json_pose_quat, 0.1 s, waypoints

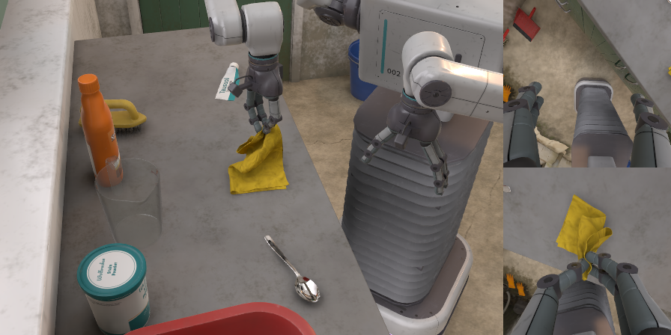R 496 -214 117, 1 3 -100, -31 -95 -3, 0, tips 0 -5 147, 12 6 147, -12 8 148. L 501 99 141, 0 0 -100, 0 -100 0, 126, tips 0 75 146, 12 -74 147, -12 -74 147. Camera 1332 312 843, -63 -42 -65, -55 83 -1
{"right": {"position": [0.496, -0.214, 0.117], "rotation": [0.016, -0.988, 0.157, -0.002], "gripper": 0.000, "thumb": [0.000, -0.005, 0.147], "index": [0.012, 0.006, 0.147], "middle": [-0.012, 0.008, 0.148]}, "left": {"position": [0.501, 0.099, 0.141], "rotation": [0.000, -1.000, 0.000, 0.001], "gripper": 0.126, "thumb": [0.000, 0.075, 0.146], "index": [0.012, -0.074, 0.147], "middle": [-0.012, -0.074, 0.147]}}

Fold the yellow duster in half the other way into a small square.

{"right": {"position": [0.479, -0.230, 0.121], "rotation": [0.012, -0.967, 0.255, -0.005], "thumb": [0.000, -0.001, 0.145], "index": [0.012, 0.004, 0.146], "middle": [-0.012, 0.002, 0.146]}, "left": {"position": [0.500, 0.098, 0.142], "rotation": [0.001, -1.000, 0.000, 0.000], "thumb": [0.000, 0.075, 0.145]}}
